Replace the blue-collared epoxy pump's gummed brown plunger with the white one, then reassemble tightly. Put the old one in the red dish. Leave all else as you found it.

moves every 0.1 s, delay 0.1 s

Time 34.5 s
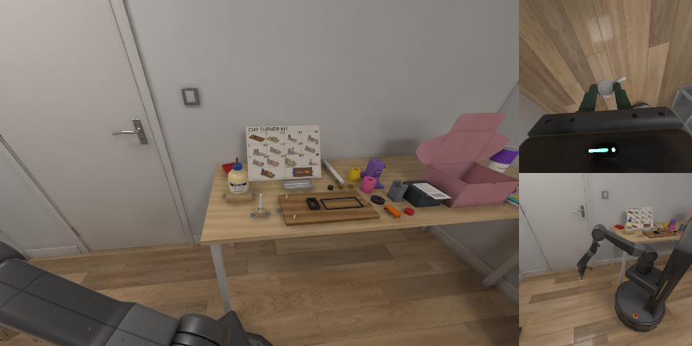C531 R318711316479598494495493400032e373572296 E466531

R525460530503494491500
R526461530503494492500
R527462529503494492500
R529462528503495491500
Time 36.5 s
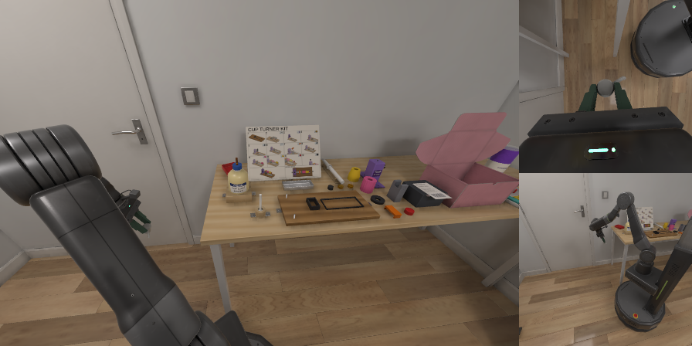C531 R392632372539591511519503402032e423528309 E466531

R545469515501501492500
R546470514501501492500
R547471512501502492500
R548473511501502492500
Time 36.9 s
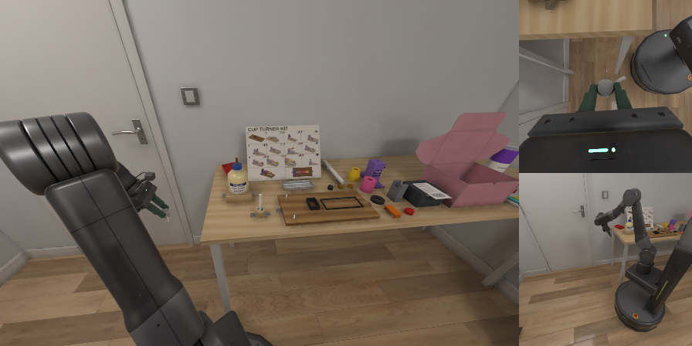C531 R412618379550586511518502402032e432524308 E466531

R549475511501502492500
R551479511500503493500
R552485511500503493500
R553495511500502493500
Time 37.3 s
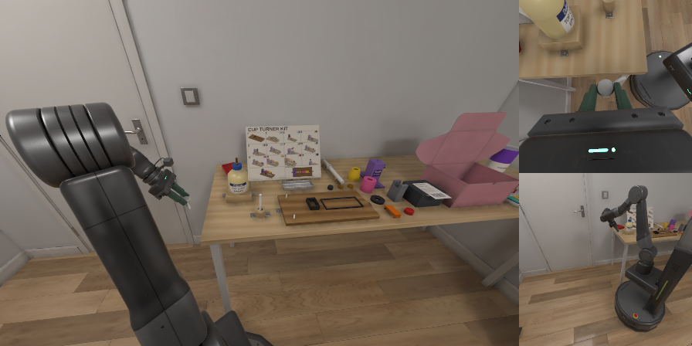C531 R431609383558581509515501401032e439521308 E466531

R551506511500501494500
R544521510500501496500
R535533507
R524536503499500500500
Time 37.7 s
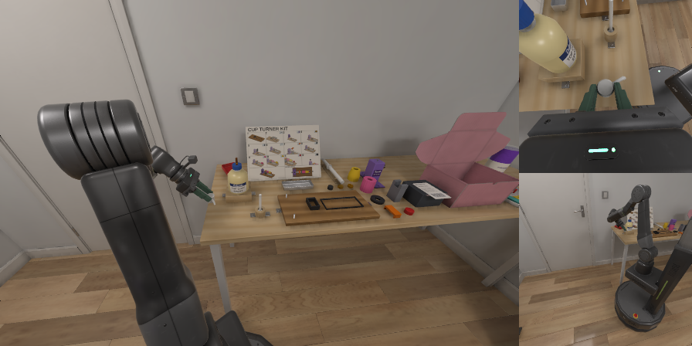C531 R452612388565576507512499401032e445521311 E466531

R514530499
R507520498
R502509499
R501503499
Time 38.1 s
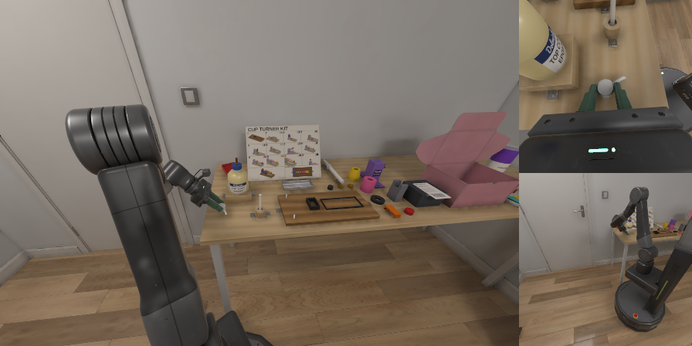C531 R460625389565576506512498401032e444524318 E466531

hold
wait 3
R500499499
R500498499
hold
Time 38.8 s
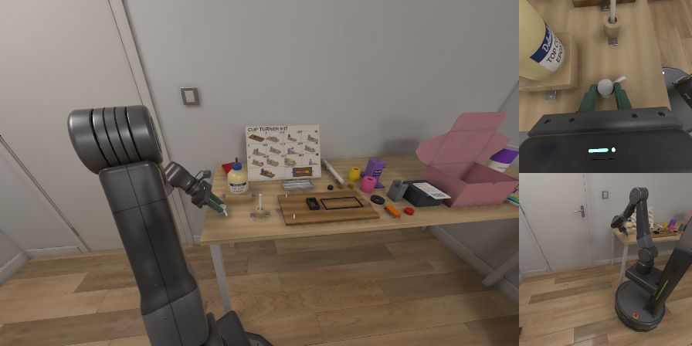C531 R460626389565576506512498401032e444524318 E466531

R500499499
hold
hold
R500504499
R501508499
